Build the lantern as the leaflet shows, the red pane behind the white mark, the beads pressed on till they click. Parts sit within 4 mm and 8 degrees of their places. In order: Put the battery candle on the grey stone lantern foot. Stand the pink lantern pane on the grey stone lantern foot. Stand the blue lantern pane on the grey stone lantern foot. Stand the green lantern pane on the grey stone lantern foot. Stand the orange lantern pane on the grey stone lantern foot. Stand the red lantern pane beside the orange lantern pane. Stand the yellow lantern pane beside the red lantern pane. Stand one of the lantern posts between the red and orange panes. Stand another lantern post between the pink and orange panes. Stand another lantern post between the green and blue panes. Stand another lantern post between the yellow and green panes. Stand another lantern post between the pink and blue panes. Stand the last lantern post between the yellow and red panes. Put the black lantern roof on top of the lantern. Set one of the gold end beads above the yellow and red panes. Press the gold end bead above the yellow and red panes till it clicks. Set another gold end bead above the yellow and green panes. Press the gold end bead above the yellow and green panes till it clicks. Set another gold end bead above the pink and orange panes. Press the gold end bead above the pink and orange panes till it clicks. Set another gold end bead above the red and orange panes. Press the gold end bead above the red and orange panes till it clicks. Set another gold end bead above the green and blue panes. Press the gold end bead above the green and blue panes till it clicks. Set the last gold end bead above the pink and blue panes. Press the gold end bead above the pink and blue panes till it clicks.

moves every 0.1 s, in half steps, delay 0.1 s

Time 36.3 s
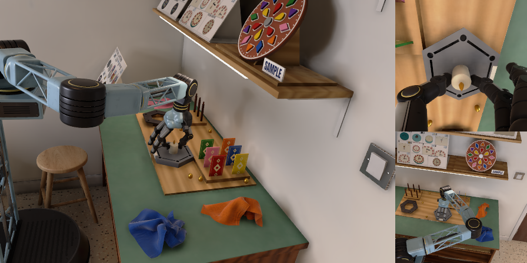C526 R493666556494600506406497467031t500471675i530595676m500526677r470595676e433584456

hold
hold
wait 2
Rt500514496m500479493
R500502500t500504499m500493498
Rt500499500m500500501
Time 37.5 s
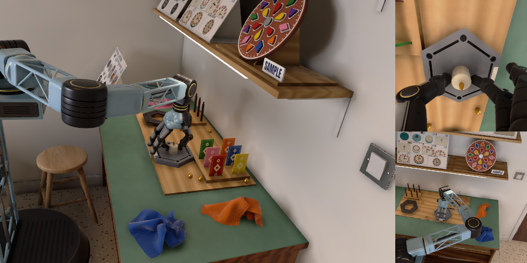C526 R494667556494600506406497467036t500469675i530595676m500528678r470595676e433585457

R498474500t500491500i500517491m500509500r500517491
R500456498500502500500t500494500i500517490m500506500r500517490
R507442493500514500500i500515490r500515490
R509442486502526502500t500501500i500515489m500499500r500515489e490472492
R514446481505540503500t500505500m500495500e485482485
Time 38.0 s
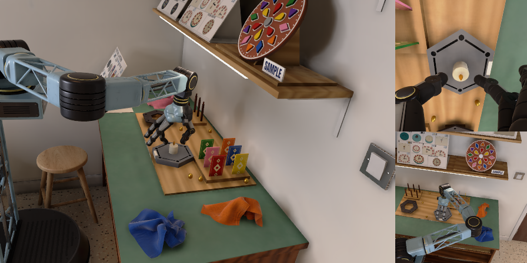C526 R494656555495600506403497476052t500461675i530618662m500536678r470618662e432579456

R518456476507548503500t500509500m500491500e479492478
R525464473507554503500t500511500m500489500
R530470467509556502500t500511500m500489500
R538474466508556500500m500494500
R542478465508556500500t500505499i500499501m500493498r500499501
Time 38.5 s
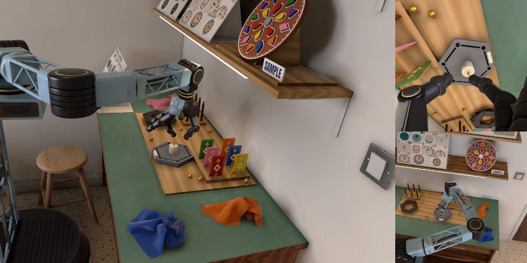C526 R501647548498599515403495522026t500474675i530625657m500523678r470625657e426576450

R543482469508554498500t500500501i500500499m500500501r500500499e485502485
R545486472508554498500t500502501m500497501
R543488473507556496500t500503501i500501499m500498501r500501499
R546488474507556496500t500508498i500501499m500488496r500501499
R551490478507556494500t500501500i500504496m500499500r500504496
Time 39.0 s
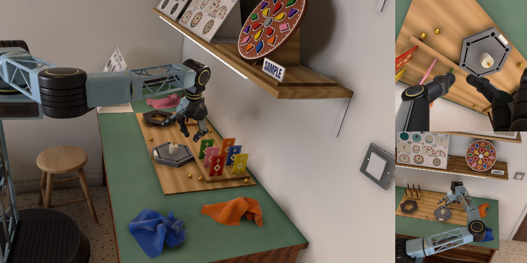C526 R513643541508598520424492565017t500478676i530621660m500518677r470621660e423574447

R559494480507554494500t500501500i500505496r500505496e500498500
R566500483505552495500e510498510
R565504489505548495500e518500517
R558506494503538493500i500501499r500501499e518500517
R544506495501528496500
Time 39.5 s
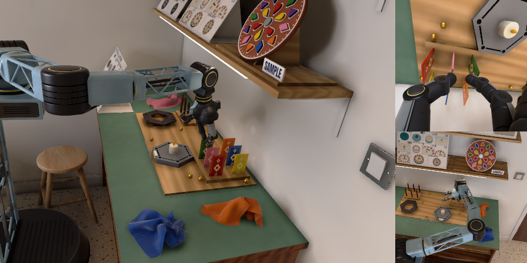C526 R529643537520596519458491590017t500479676i530625657m500519678r470625657e426574450

R527508494501516496500
R514510497502508498500
R502508500500502498500
hold
R499500504
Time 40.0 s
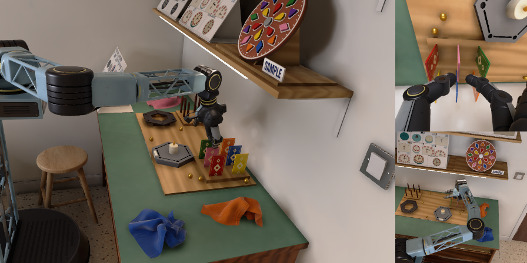C526 R533645536523596518466491593017t500479676i530625657m500519678r470625657e427574451

hold
hold
R500506500503500493500
R500514500505498487500
R500522498504498489500
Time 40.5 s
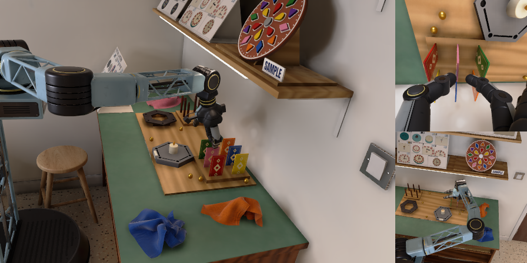C526 R533646537525595519465491593017t500479676i530625657m500519678r470625657e426575450

R500524500t500502500m500498500
R502526502t500505500m500495500
R500524500m500495500
R500518498t500505500m500495500
R500510500t500505500m500495500
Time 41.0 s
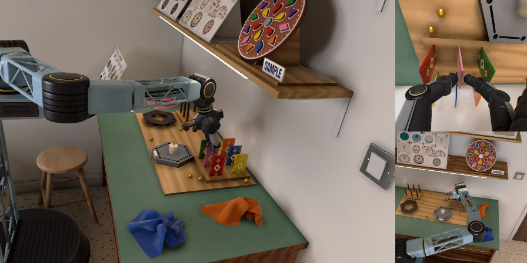C526 R533652536528594520464491593008t500483676i530625657m500514678r470625657e425579448

R500504498t500505500m500495500
Rt500505500m500494500
R500500498t500501500m500499500
Rt500512494i500497503m500479489r500497503
Rt500525486i500493506m500461475r500493506
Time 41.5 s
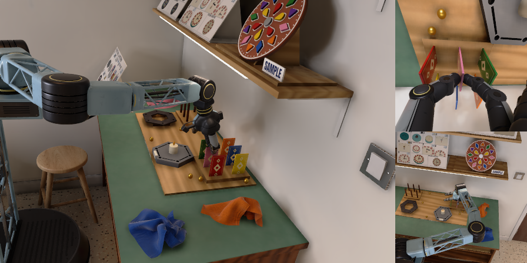C526 R533652536528594520464491593001t500487676i530625657m500511679r470625657e424579448

R500490500t500534479i500493506m500450462r500493506
R500468500i500492506m500452463r500492506
R492456502502496498500i500492506m500451464r500492506e490488492
R478456500503486495500i500492506r500492506
R459468500504472491500i500492505r500492505
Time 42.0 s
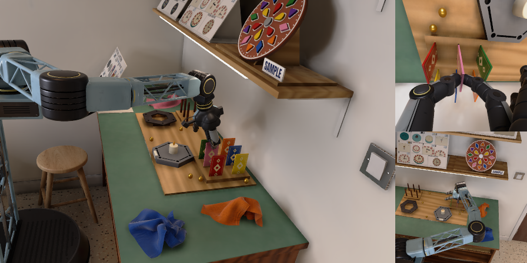C526 R531646536529593522460491591000t500489675i530613667m500509677r470613667e422577446

R442478497504458487500i500492505r500492505
R429490500505448485500i500492505r500492505
R425496501505444485500i500492505r500492505e437548450
R428498508503442485500e445554458
R434496517501442484500e455546468
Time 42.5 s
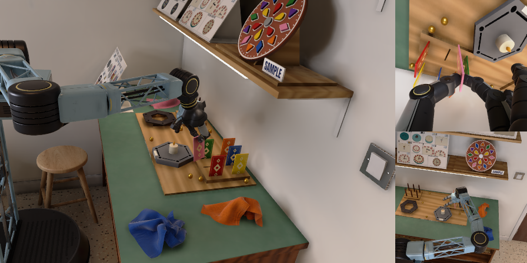C526 R516642536529589536429495570000t500489675i530602674m500509677r470602674e411582436

R445494530500442482500
R455488540498442482500
R464488554496442482500
R474488562494442483500e528514519
R479496567493444485500e543516530
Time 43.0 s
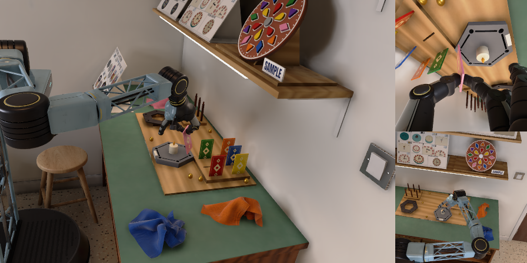C526 R503640548521586547403512521000t500489675i530600675m500509677r470600675e407591434

R483504567489444486500e548510533
R483514567487444486500e555502542
R483524567485442489500e558502545
R486524562484444493500e561500551
R488522553483444495500
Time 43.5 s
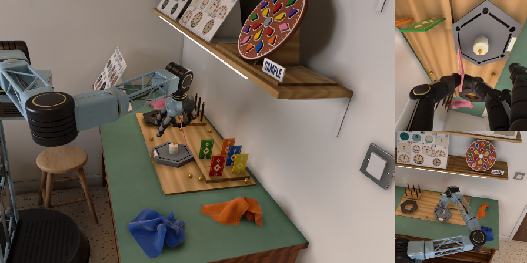C526 R499643563509589545406522475000t500489675i530600675m500509677r470600675e418592442

R491516545481444498500
R495510534480444500500
R499504525480444504500
R501500516479444508500e561474569
R502496510480444512500e558476576
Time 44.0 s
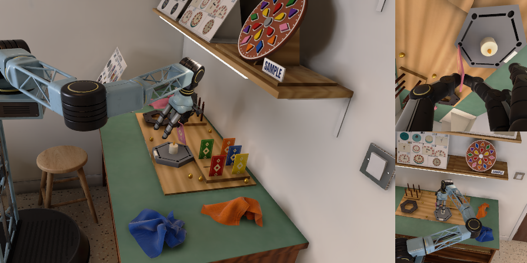C526 R497646572487595527433512426000t500489675i530600675m500509677r470600675e436586461

R503494505480446514500e554474577
R505492503482446514500
R504492501484448513500
R502496502486456513500
R502500500490466512500e527464554
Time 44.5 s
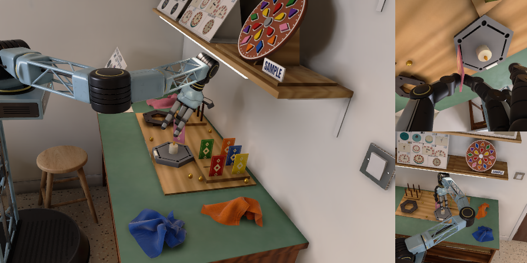C526 R497645572470595506469496405000t500489675i530600675m500509677r470599675e446581475

R502502500493478507500
R502506498496488503500e508476519
R498510500
R500504500498498500500
hold
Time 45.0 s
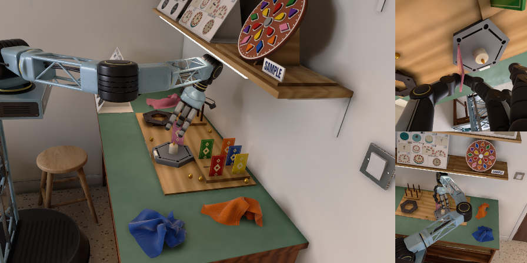C526 R497646572465594497484491402000t500489675i530600675m500509677r470599675e450575484

hold
hold
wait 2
R500502500
R500504500
R500506500
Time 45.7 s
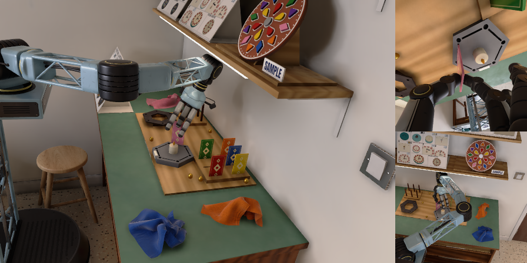C526 R497646572465594496484490402000t500489675i530600675m500509677r470599675e450575484

R500508498
R500510498
R500510500
R500510502
R500510502
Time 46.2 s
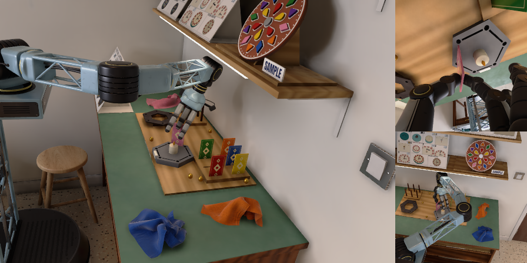C526 R498649572465594496484490402000t500489675i530600675m500509677r470599675e450577484

R500510502
R500510502498500500500
R500508502
hold
hold
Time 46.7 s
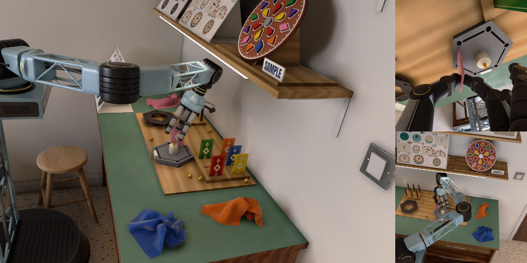C526 R498651572465593495484489402000t500489675i530600675m500509677r470599675e451577485

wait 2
R500500500t500525486m500461475
R500502500t500509496m500485493
Rt500499500m500499500
R500502500m500501500
Rt500499500
R500500500m500500499
R500498500t500498499m500501499
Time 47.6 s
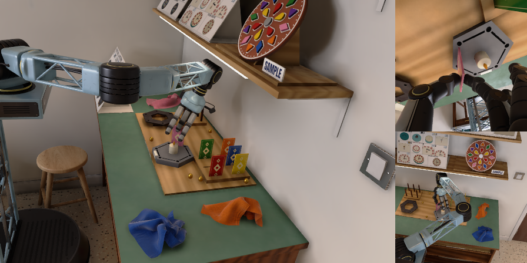C526 R498651572465593495484489402001t500487675i530600675m500512678r470599675e451578485

R500492500t500493500i500508495m500507500r500508495
R500476500t500490500i500514491m500509500r500514491
R496462501t500493501i500518487m500506500r500518487e496466499
R486468503504506497500t500497501i500515490r500515490e487450486
R470482504505514493500i500512491r500512491e477458466
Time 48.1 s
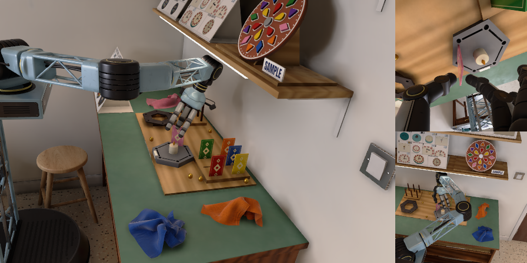C526 R497646573465594496484489402017t500479675i530614665m500519678r470614665e451575485

R448494504510528488500i500508494r500508494e463472438
R430498506515538483500e448488413
R421500504519546482500e432496393
R423502501521550483500e426502395
R439504492522554487500e423508399
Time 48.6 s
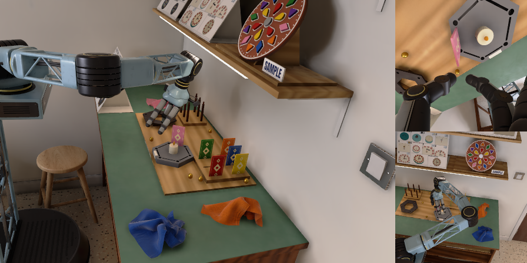C526 R483645574479597514455503411017t500479676i530624657m500519678r470624657e440567468

R457506480521556492500e422516406
R479508466520558498500
R493512456519558502500
R506514450519558504500
R514514446517556505500r500500499
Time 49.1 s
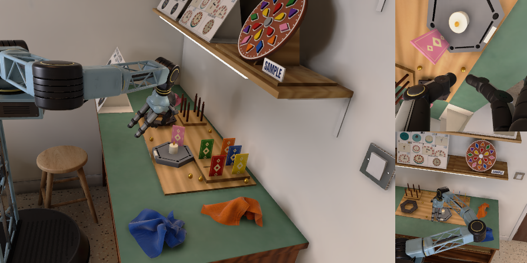C526 R476647568496593536419518444017t500479676i530624657m500519678r470624657e421570446

R523512444516556507500e432520444
R530512445516556507500r500501499e438520453
R536510448516558507500r500503497e445520462
R543508449516558507500r500503497e451514467
R549508451516556507500r500505496
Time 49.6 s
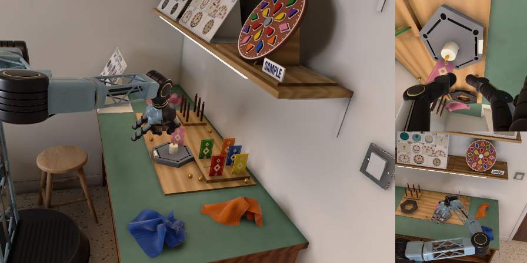C526 R484650553513587548401516499017t500479676i530624657m500519678r470621661e402575431

R556508452516556507500r500503497
R562506455514556507500
R569504458514556507500r500504496
R574502463514556507500r500503497e500494500
R581500467512556510500e514492507
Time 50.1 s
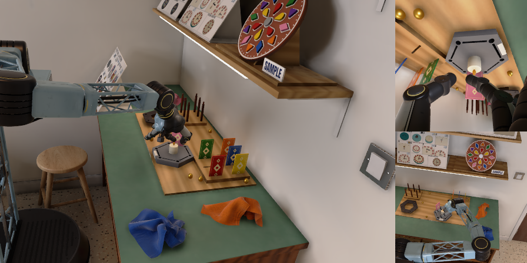C526 R499652543529583548410507543017t500479676i530624657m500519678r470620661e398575429

R591496476510554510500
R601492484507552513500r500503497
R605488493503548516500
R611482502499542516500r500503497e585462567
R613480514493536518500r500503497e596468581
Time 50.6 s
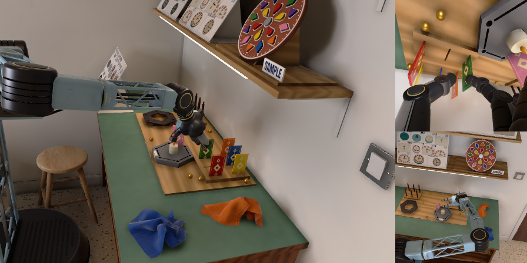C526 R524650538539584539438493578017t500479676i530624657m500519678r470618663e408570436

R613476522491530518500r500503497
R606476528489526518500
R598478529489522518500
R578482525491518514500
R559488519492514510500
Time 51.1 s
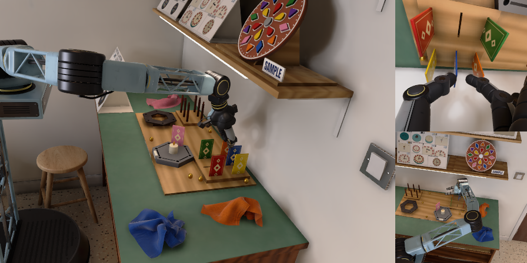C526 R550645543532592525460489591017t500479676i530624657m500519678r470616665e432564458

R533496510495508505500r500506495
R518502507
R504506501498500500500
R500502500r500505496
Rr500505496
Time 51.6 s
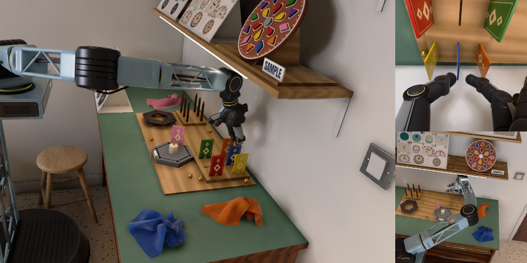C526 R556645544529594520465491593017t500479676i530624657m500519678r470618663e440563469

Rr500505496
Rr500504496
hold
Re500506498
Re501524494
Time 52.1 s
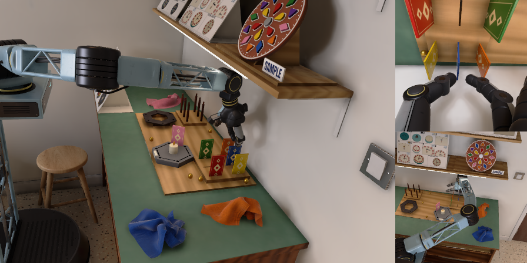C526 R556645544529594520464491593017t500479676i530624657m500519678r470624657e440563469

Re500544488
Re500548488
Re500548490
Re500548492
Re501550494
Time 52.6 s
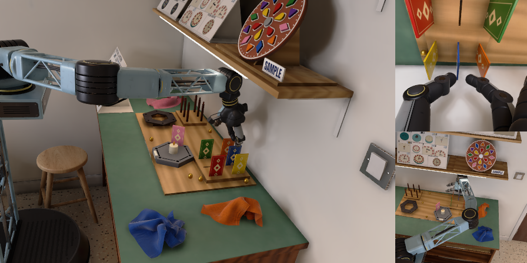C526 R556645544529594520464491593017t500479676i530624657m500519678r470624657e440572467

R502500498e499544494
Re502526500
hold
R498502502
hold
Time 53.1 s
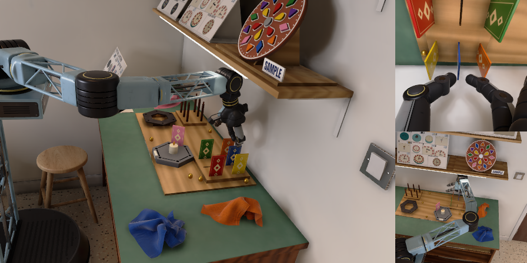C526 R557645544529594520464491593017t500479676i530624657m500519678r470624657e440581466

hold
R500500502
R500504502
R500520502500502500500
R500534500t500503500m500499501
R500536500t500505500m500496501
